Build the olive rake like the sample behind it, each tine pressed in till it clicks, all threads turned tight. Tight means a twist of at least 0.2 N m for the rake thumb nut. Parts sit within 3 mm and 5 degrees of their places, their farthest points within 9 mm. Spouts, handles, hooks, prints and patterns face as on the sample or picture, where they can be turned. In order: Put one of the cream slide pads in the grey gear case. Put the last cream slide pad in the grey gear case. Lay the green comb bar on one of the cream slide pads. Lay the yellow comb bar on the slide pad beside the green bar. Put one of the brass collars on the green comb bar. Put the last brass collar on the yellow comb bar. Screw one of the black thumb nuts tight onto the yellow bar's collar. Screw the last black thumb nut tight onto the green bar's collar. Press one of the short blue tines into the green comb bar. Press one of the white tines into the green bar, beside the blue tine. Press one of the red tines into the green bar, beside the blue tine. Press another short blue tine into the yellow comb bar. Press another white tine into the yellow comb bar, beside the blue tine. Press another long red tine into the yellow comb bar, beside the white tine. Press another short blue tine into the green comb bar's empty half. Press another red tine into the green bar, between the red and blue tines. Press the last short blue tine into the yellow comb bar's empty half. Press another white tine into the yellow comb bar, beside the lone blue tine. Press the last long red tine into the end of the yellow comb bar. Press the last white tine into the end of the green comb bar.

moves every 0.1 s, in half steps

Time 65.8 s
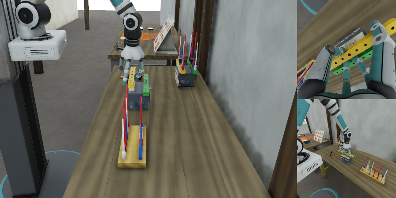C526 R482605532498600505600502501022t500481647i589471645m511515647r489516646l411471645e418465539

R498506500
R498506500
R498506498m497485493
hold
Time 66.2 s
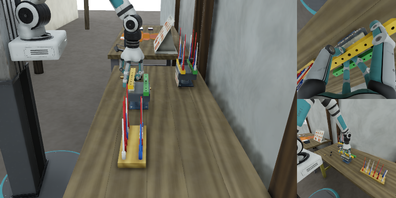C526 R482607533498600505600502501022t500481647i589471645m511515647r489516646l411471645e420466538

hold
R498498500
hold
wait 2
R498506498
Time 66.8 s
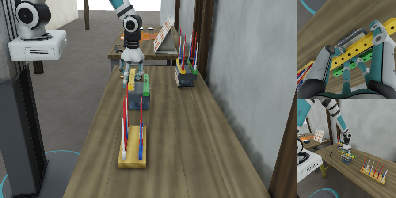C526 R482608533498600505600502501022t500481647i589471645m511515647r489516646l411471645e420466538

R498516498
R500520498
R498520500
R498520500
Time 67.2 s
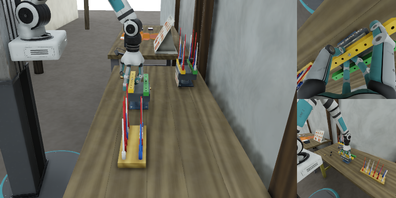C526 R482612532498600505600502501022t500481647i589471645m511515647r489516646l411471645e423468538

R498518500m497485493r501490496
R498510498
hold
hold
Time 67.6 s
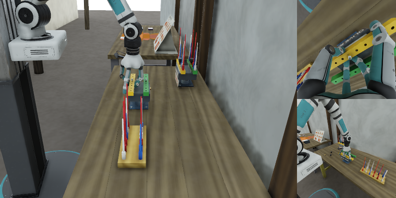C526 R482615532498600505600502501022t500481647i589471645m511515647r489516646l411471645e425469538

hold
Rt500509496m498492497r501495498
Rt500499500m500499500r501500500
Rm501500500r499500500
Rm501500500r499500500
Rt500500499m501501499r499501499
Rt500499499i502499499m501501499r499501499l498500499
Rt500495499i503499499m504504499r496504500l497499499
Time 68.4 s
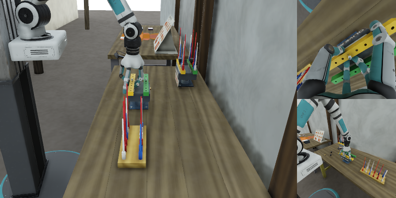C526 R482615532498600505600502501027t500478647i589471645m512518647r488518646l411471645e425469538

Rt500492499i513496493m506507499r494507500l488496493
Rt500494500i516495490m504505500r495506501l487496492
Rt500498500i515495490r498503501l487496492
Ri511496492r500500501l489497492
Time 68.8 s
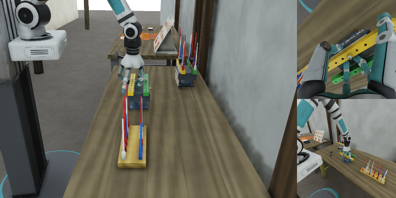C526 R482615532498600505600502501041t500472647i605466636m516523647r483524646l398467637e425469538

Ri507497494l491497493
Ri504498496l493498494
R500496500
R500494500i504499496l498499498
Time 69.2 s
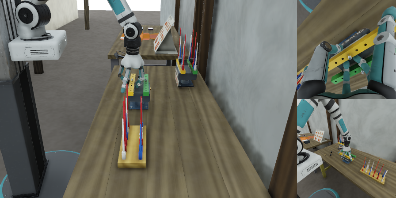C526 R482615532498600505600502501040t500472647i609464632m517523647r483523647l389464631e425469538

R498490500i504499496
R498484498
R498478498
R501470508500498500500
